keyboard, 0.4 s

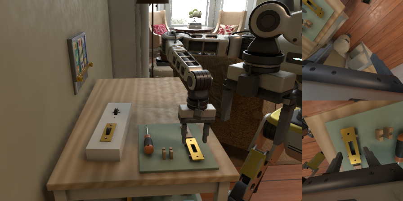R 145 423 671, 0 100 0, -100 0 -7, 60. L 205 234 423, 0 100 0, 59 0 -81, 110. Base. Camera 483, 0 39 92, 100 0 0

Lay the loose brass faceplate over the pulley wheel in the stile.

R> f24
